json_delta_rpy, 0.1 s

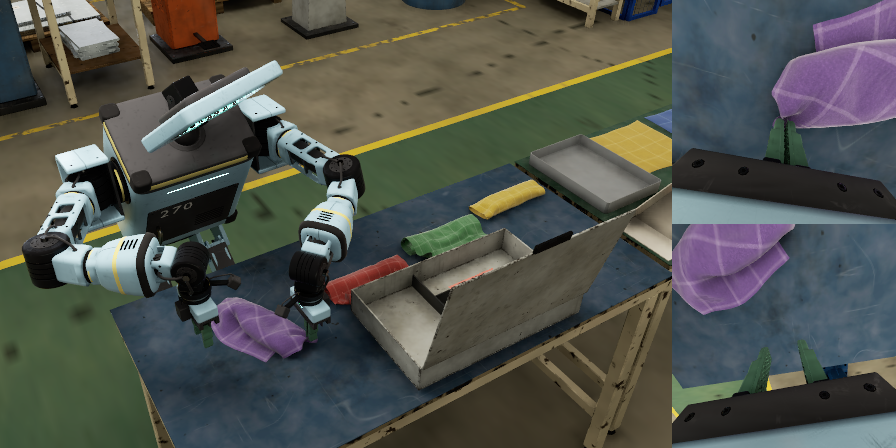R 564 -174 133, 0 0 -100, 100 1 0, 38. L 610 75 36, 0 0 -100, -100 2 0, 3. Base. Camera 1649 -501 1272, -67 42 -61, 54 84 -1

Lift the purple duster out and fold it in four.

{"right": {"position": {"x": 0.8, "y": 13.1, "z": -7.2}, "rotation": {"roll": 0.0, "pitch": 0.0, "yaw": 2.5}}, "left": {"position": {"x": 0.3, "y": 2.5, "z": 2.5}, "rotation": {"roll": -0.8, "pitch": 0.1, "yaw": 0.0}, "grip": 0.05}}
